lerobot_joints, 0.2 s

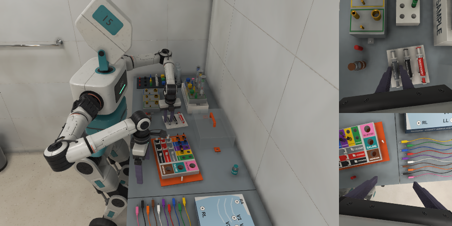R joints 127 84 -113 122 -79 100 -142, 340 -379 168, 0 0 -100, 0 -100 0, 128. L joints 93 36 -107 114 -92 87 10, 372 176 24, -8 19 -98, 93 37 0, 28. Torso joints 341. Base. Camera 534 -1110 994, -10 81 -58, 99 13 2
{"right_j1.pos": 127.1, "right_j2.pos": 83.7, "right_j3.pos": -112.8, "right_j4.pos": 122.0, "right_j5.pos": -79.1, "right_j6.pos": 99.9, "right_j7.pos": -141.6, "right_grip.pos": 100, "left_j1.pos": 93.0, "left_j2.pos": 35.8, "left_j3.pos": -106.6, "left_j4.pos": 113.6, "left_j5.pos": -91.7, "left_j6.pos": 87.0, "left_j7.pos": 9.7, "left_grip.pos": 22, "t1.pos": 341.5, "forward.pos": 0.0, "left.pos": 0.0, "turn_left.pos": 0.0}

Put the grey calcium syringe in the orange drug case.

{"right_j1.pos": 127.1, "right_j2.pos": 83.7, "right_j3.pos": -112.8, "right_j4.pos": 122.0, "right_j5.pos": -79.1, "right_j6.pos": 99.9, "right_j7.pos": -141.6, "right_grip.pos": 100, "left_j1.pos": 93.0, "left_j2.pos": 35.7, "left_j3.pos": -106.6, "left_j4.pos": 113.6, "left_j5.pos": -91.6, "left_j6.pos": 87.0, "left_j7.pos": 9.7, "left_grip.pos": 10, "t1.pos": 341.5, "forward.pos": 0.0, "left.pos": 0.0, "turn_left.pos": 0.0}
